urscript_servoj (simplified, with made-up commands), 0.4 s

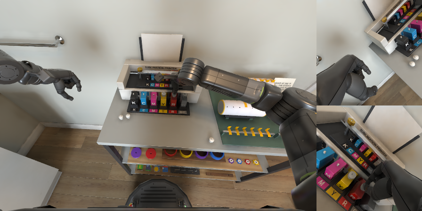R joints 75 32 -77 104 43 -80 64, 523 -77 122, 3 -1 -100, 99 12 3, 0, tips 15 40 123, 17 52 123, 6 44 66, -10 42 59, -22 41 54. L joints 44 75 -31 117 73 -71 20, 441 343 192, 0 -1 -100, -96 27 -1, 21, tips 15 -22 124, 15 -72 126, 7 -44 74, -10 -40 66, -21 -39 59. Torso joints 319. Base. Head 0 50. Camera 79 2 565, 62 0 -78, 0 -100 0
right: servoj([1.3020, 0.5577, -1.3445, 1.8205, 0.7430, -1.3931, 1.1128])
right: rq_move(255)
right: set_thumb([0.015, 0.040, 0.123])
right: set_index([0.017, 0.052, 0.123])
right: set_middle([0.006, 0.044, 0.066])
right: set_ring([-0.010, 0.042, 0.059])
right: set_little([-0.022, 0.041, 0.054])
left: servoj([0.7766, 1.3030, -0.5387, 2.0356, 1.2814, -1.2477, 0.3535])
left: rq_move(200)
left: set_thumb([0.015, -0.022, 0.124])
left: set_index([0.015, -0.072, 0.126])
left: set_middle([0.007, -0.044, 0.074])
left: set_ring([-0.010, -0.040, 0.066])
left: set_little([-0.021, -0.039, 0.059])
set_torso([0.319])
set_base([0.000, 0.000, 0.0000])
set_head([0.0008, 0.8728])

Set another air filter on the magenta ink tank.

right: servoj([1.2596, 0.7743, -1.3168, 2.0398, 0.8233, -1.2998, 0.9656])
right: rq_move(209)
right: set_thumb([0.014, 0.024, 0.125])
right: set_index([0.015, 0.070, 0.125])
right: set_middle([0.006, 0.044, 0.071])
right: set_ring([-0.010, 0.041, 0.066])
right: set_little([-0.022, 0.040, 0.057])
left: servoj([0.7764, 1.3033, -0.5387, 2.0374, 1.2807, -1.2481, 0.3551])
left: set_thumb([0.016, -0.022, 0.125])
left: set_index([0.015, -0.071, 0.126])
left: set_ring([-0.010, -0.041, 0.065])
left: set_little([-0.022, -0.039, 0.060])
set_base([0.000, 0.000, -0.0001])
